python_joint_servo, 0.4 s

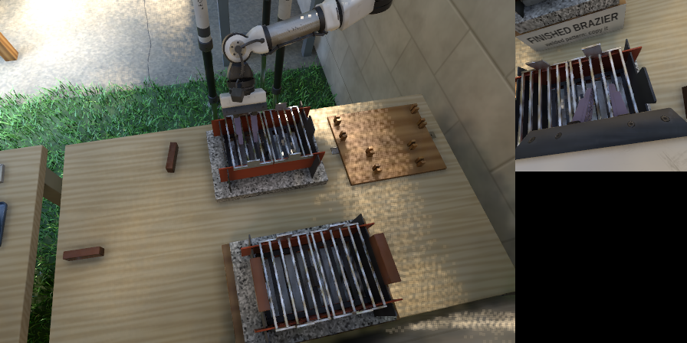R joints -52 100 93 135 125 79 -91, 705 -91 131, 63 1 -78, 1 -100 0, 28. Torso joints 632. Base. Camera 1128 -167 824, -42 11 -90, 19 98 3
arm.servo_j([-0.900, 1.752, 1.630, 2.364, 2.177, 1.371, -1.588])
arm.gripper.move(0.028)
torso.move(0.632)
base.move(0.000, 0.000, 0.000)

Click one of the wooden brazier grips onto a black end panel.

arm.servo_j([-0.905, 1.766, 1.595, 2.363, 2.139, 1.377, -1.576])
